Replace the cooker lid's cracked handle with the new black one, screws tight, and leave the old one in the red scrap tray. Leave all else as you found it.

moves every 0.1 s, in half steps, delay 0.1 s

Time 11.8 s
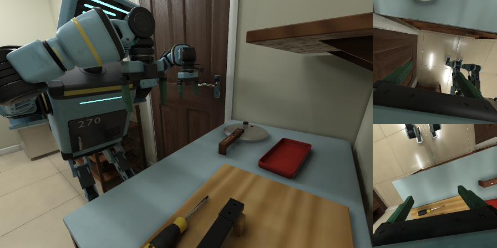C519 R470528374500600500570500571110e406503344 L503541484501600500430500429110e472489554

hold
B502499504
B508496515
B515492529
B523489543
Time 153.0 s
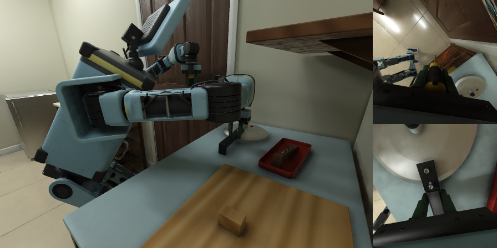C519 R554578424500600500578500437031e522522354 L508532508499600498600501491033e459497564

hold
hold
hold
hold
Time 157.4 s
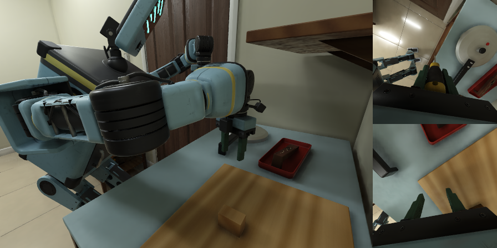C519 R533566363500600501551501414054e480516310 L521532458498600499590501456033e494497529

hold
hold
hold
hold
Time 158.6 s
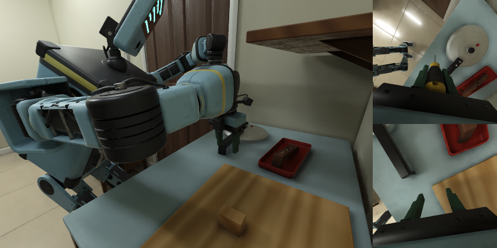C519 R533566378514598514563502422054e479518309 L535531448499600498597501475033e502496518

R499496592524476472500 L579510447501466497500e529488428
R498496577521478479500 L568514457499470498500
R499496556514484484500 L549514469499478498500
R498498537510490488500 L530512480499486498500
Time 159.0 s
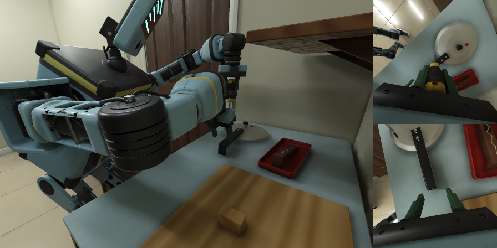C519 R533566396527590533576501434054e481523311 L551534437499600498600501499033e509494502

R498500519 L515506490
hold
hold
hold
L498500501500498500500
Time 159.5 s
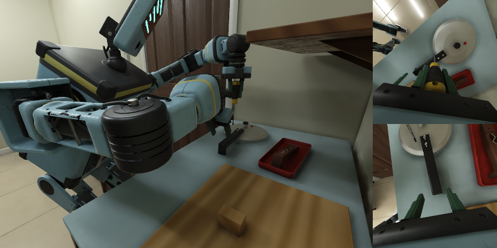C519 R533566400530588536577500437054e481525312 L554535436500600498600500503033e510495498

R501502502
R507516505
R514532511500498500500
R515538513e507514514
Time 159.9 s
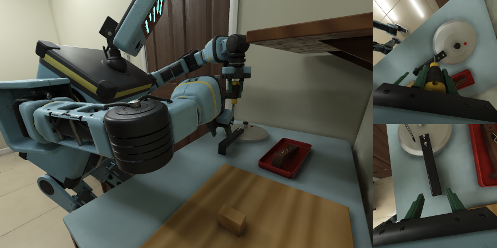C519 R534568400530588536578500437054e481525313 L554535436500600498600500504033e510495498

R513534513
R511530513
R510528511 L500500500
R509522509
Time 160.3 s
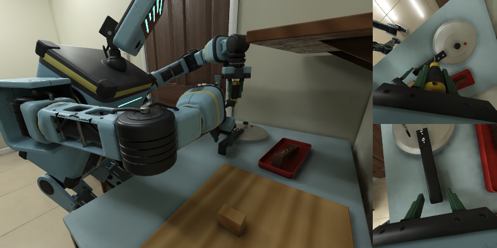C519 R537575403529588536578500437054e483529316 L554535436500600498600500504033e510494498

R506520508
R503512505
R501504502
hold
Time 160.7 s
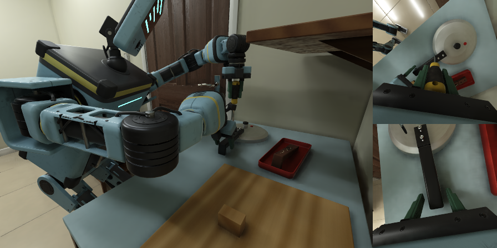C519 R538579405529588536578500437054e484531318 L554535436500600498600500504033e510494498

hold
R500500500500500500460
R500500500500500500460
R500500500500500500460
R500500500500500500465
hold
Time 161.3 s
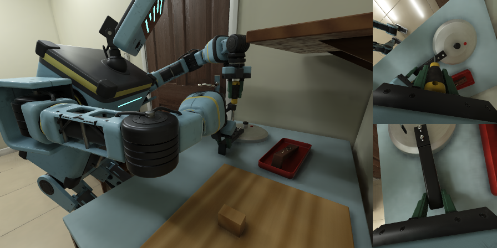C519 R538579405530588536578500437032e484531318 L554535436500600498600500504033e510494498

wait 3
L513502491502502499500
L525504483
L526506480
L521506485502500499500
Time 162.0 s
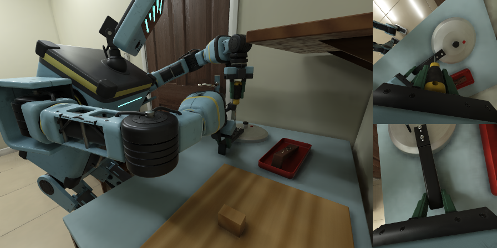C519 R538579405530588536578500437032e484531318 L556535434500600499600500503033e511495495

L512510492
L504514496
L500514500
L500512500
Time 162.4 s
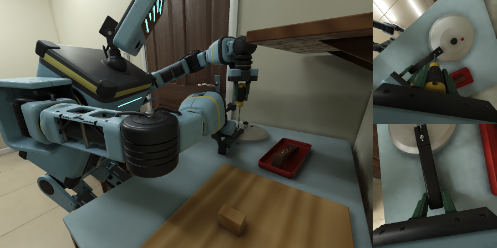C519 R538579405530588536578500437032e484531318 L559537432500600500600500503033e512496491

L500512500
L500512500
L501510502
hold
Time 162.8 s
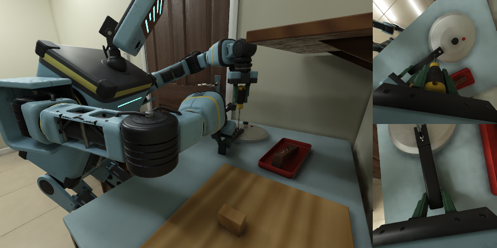C519 R538579405530588536578500437032e484531318 L559540431500600500600500503033e513497492

hold
L503508501501548502500e500504500
L501508502501598502500e503510501
L500506500500616500500e504512500
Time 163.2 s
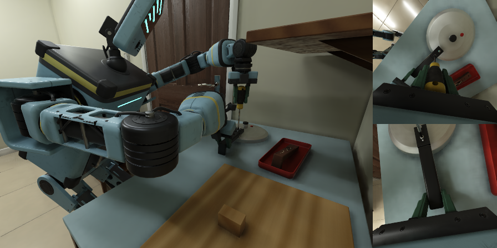C519 R538579405530588536578500437032e484531318 L559540432500600499598500479033e513497492

L501506502500618500500
L503506501500618500500
L503506501500618500500e504512500
L502506499500618500500
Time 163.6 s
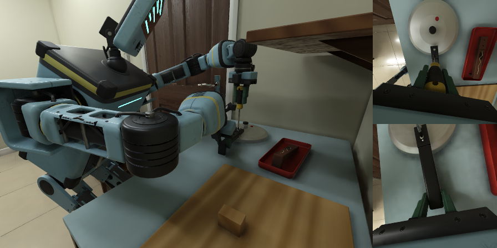C519 R538579405530588536578500437032e484531318 L559540432499600500546500411033e514500492

L502506499500618500500e503510501
L502506499500618500500
L503506501498618501500e504510500
L502506499498620501500
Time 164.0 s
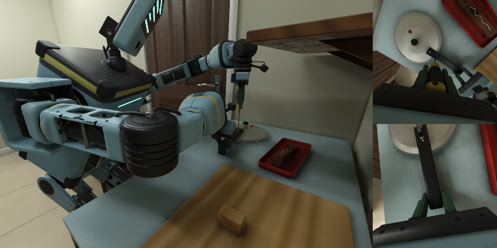C519 R538579405530588536578500437032e484531318 L559540432499600501460501408033e515502491

L502506499498620501500
L502506499498618501500e500506504
L502506499498618501500
L501506497498618501500
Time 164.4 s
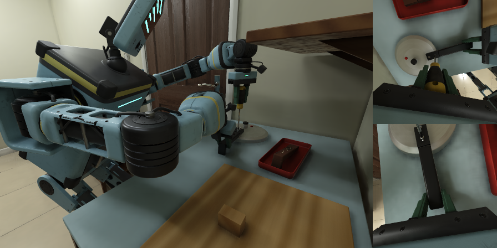C519 R538579405530588536578500437032e484531318 L559540432500600502404500473033e515504491

L501506497498618501500
L501506497498618501500e502510504
L502506499498618501500
L502506499498620501500e499504507
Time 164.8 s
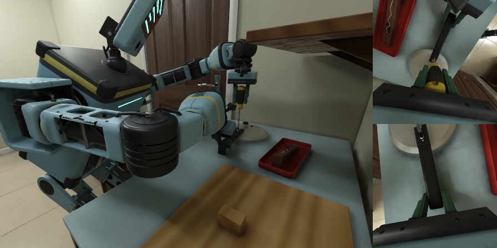C519 R538579405530588536578500437032e484531318 L559540432501600502418500557033e516506491

L499506498498620501500
L499506498498618501500
L502504499499610503500
L502496499499570503500e499496498
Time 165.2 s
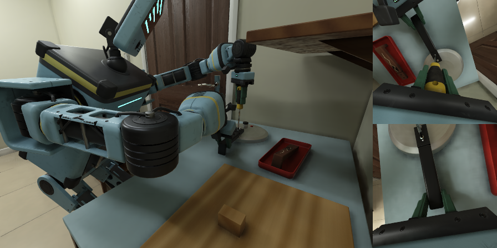C519 R538579405530588536578500437032e484531318 L559540432501600501492499600033e516507491

L499488498498518501500e493478504
L498486501499456498500e494472501
L498492501499406498500e495482503
L500500500500386500500e496488500
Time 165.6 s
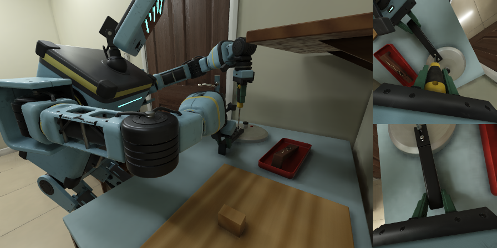C519 R538579405530588536578500437032e484531318 L559538432501600500487500599033e515504491

L501500502500384500500
L500498500500384500500
L500498500500382500500e498490496
L500500500502382499500
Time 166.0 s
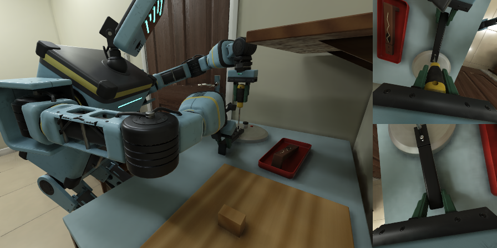C519 R538579405530588536578500437032e484531318 L559538432500600501416500554033e515502491

L500500500502384499500e496488497
L500500500500384500500
L500498500499382498500e496486500
L500500500499382498500
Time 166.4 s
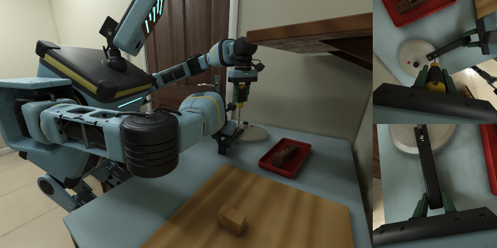C519 R538579405530588536578500437032e484531318 L559538432500600501405500469033e514500491

L497500499500384500500
L498500501500384500500e496488500
L500500500502382499500
L500498500499382498500
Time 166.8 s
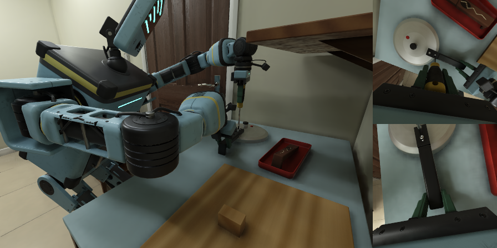C519 R538579405530588536578500437032e484531318 L559538432499600501464501407033e513498491

L500500500499384498500
L500500500500388500500
L499500498500390500500e496488497
L500498500499388498500
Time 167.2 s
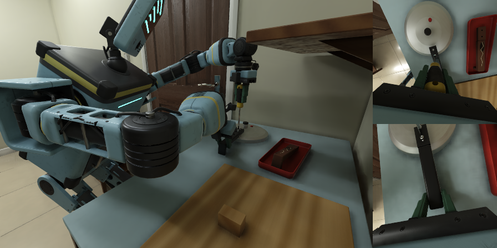C519 R538579405530588536578500437032e484531318 L559538432499600500547500412033e513497491

L500498500499386498500
L500500500500384500500e494482496
L500500500500386500500
L500506500502422499500
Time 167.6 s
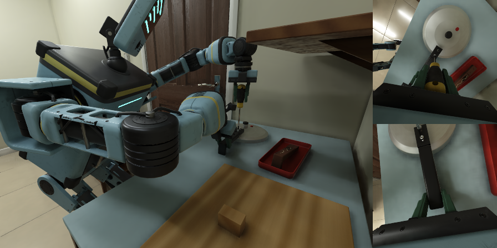C519 R538579405530588536578500437032e484531318 L559538432500600499598500479033e511493491

L500516500500468500500
L500516500
hold
hold
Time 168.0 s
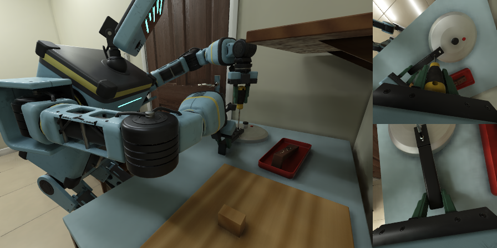C519 R538579405530588536578500437032e484531318 L559540432500600499600500503033e511493491

L500506500502550499500
L500506500501600502500e504512500
L503506501501618502500
L502506499500620500500
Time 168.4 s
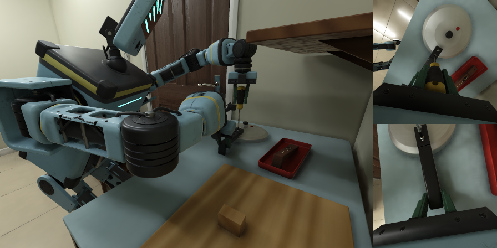C519 R538579405530588536578500437032e484531318 L559540431500600499591500458033e512494491

L501506502500620500500e505514502
L503506501500618500500
L503506501500618500500
L503506501500620500500e505514502
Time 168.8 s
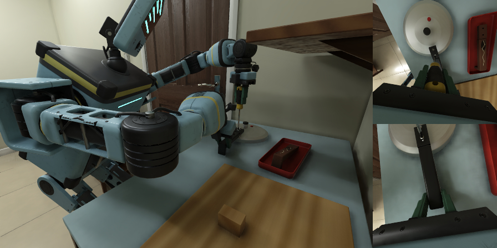C519 R538579405530588536578500437032e484532318 L559540432499600500525501403033e513497491

L503506501500620500500
L502506499498620501500e504512503
L502506499498620501500
L502506499498620501500e504512503
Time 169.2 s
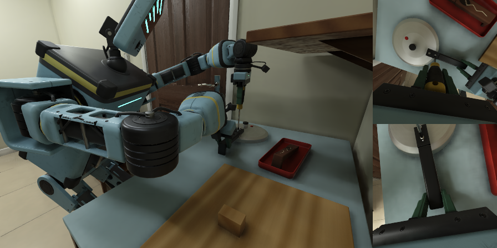C519 R538579405530588536578500437032e484531318 L559540432499600501441501419033e514500491

L502506499498620501500
L502506499498620501500e504512503
L502506499498620501500
L501506497498620501500e504512503
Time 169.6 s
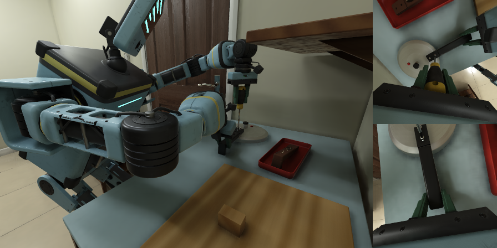C519 R538579405530588536578500437032e484531318 L559540432500600502401500484033e514502491

L501506497498620501500
L501506497498620501500e501510506
L502506499496620502500
L502506499497620504500
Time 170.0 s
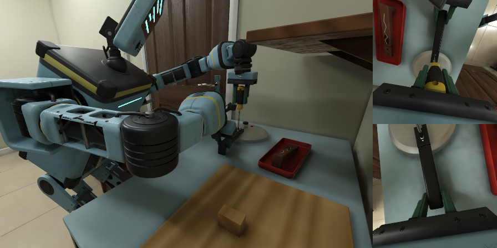C519 R538579405530588536578500437032e484531318 L559540432501600502433500574033e515503491

L501506497499618503500e500510504
L499504498498610501500
L500496500498570501500
L500490500498520501500
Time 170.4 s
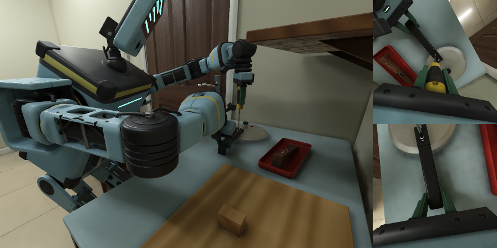C519 R538579405530588536578500437032e484531318 L559540432501600501507499600033e515505491

L500488500498458501500e495476498
L500494500500408500500e491470500
L500498500501386497500
L500500500502384499500e495486498
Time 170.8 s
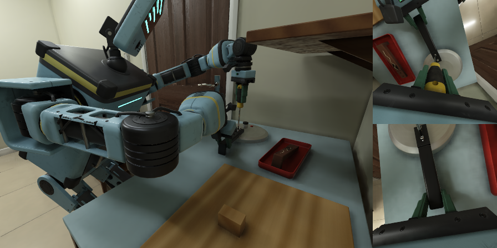C519 R538579405530588536578500437032e484531318 L559539431501600500467500594033e514502491

L501500502500384500500
L500498500499382498500e496488500
L498500501499382498500
L498498501500382500500e496488497
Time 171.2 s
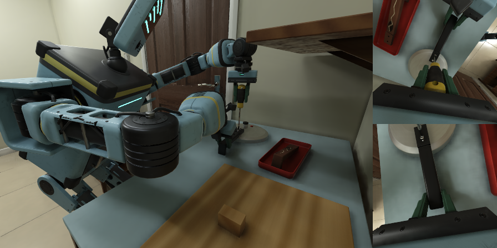C519 R538579405530588536578500437032e484531318 L560539432501600501406501534033e514499491

L500498500500382500500
L500498500500384500500e496488497
L500502500500384500500
L500500500500384500500
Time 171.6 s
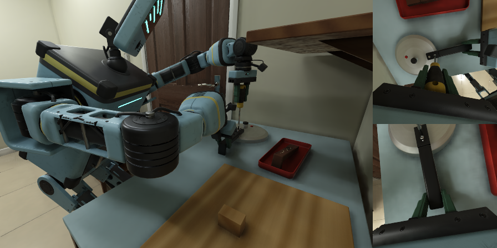C519 R538579405530588536578500437032e484531318 L559539432500600501414500449033e513497491

L499500498499386498500
L499498498501390497500e496490500
L500500500500390500500
L500500500500386500500e493484499
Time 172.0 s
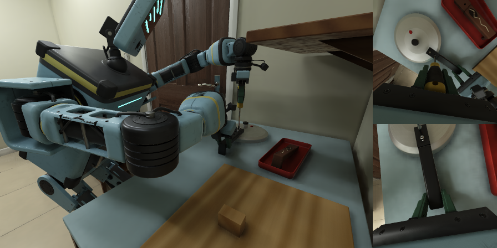C519 R538579405530588536578500437032e484531318 L559539431500600501482501402033e512496491

L501500502500384500500
L500498500499382498500
L500500500499382498500e493482499
L500498500502384499500
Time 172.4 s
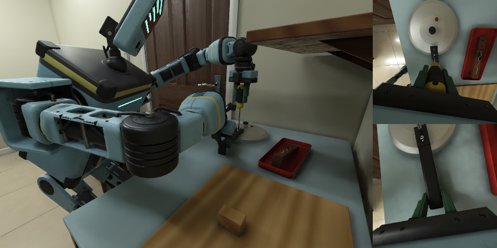C519 R538579405530588536578500437032e484531318 L559539431500600500564500423033e511493491

L499498498500384500500
L500500500499386498500e492482497
L501508502499422498500
L498514501500468500500
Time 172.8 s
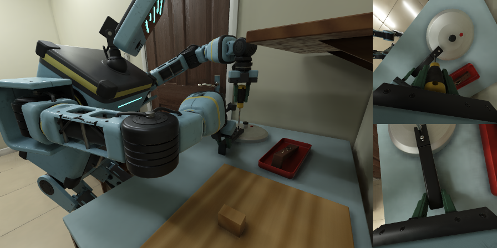C519 R538579405530588536578500437032e484531318 L559539431500600499600500496033e509489490

L500514500
hold
hold
L500506500500550500500
L500506500500600500500e508516503
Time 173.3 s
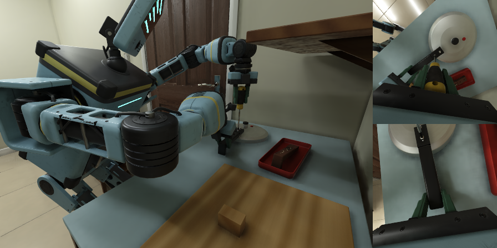C519 R538579405530588536578500437032e484531318 L559540431500600499600500503033e509489490

L500506500500618500500
L503506501500618500500e507518505
L503506501501618502500
L503506501500620500500e509516500
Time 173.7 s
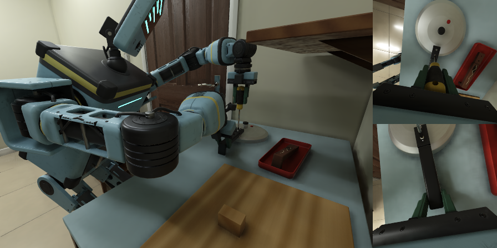C519 R538579405530588536578500437032e484531318 L559540431500600500572500431033e511492491

L503506501500620500500
L503506501498620501500e506516504
L502506499498620501500
L502506499500620500500e504512503
